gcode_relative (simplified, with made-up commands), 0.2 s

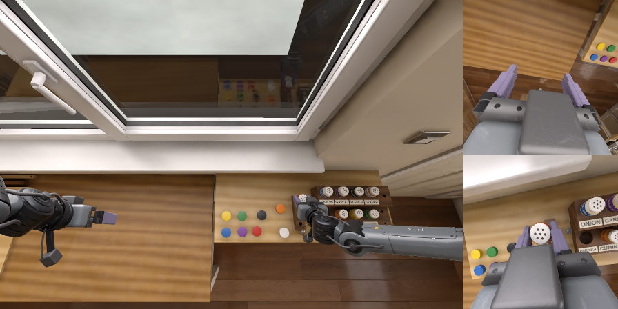R 345 -280 164, 55 0 -83, 0 -100 0, 40. L 254 388 387, 0 0 -100, 0 -100 0, 94. Base. Head 0 69. Camera 216 0 987, 36 0 -93, 0 -100 0

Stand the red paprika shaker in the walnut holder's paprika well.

T1 G91 G1 X-17.2 Y-51.1 Z1.0 A0.0 B0.0 C0.0 S29.5
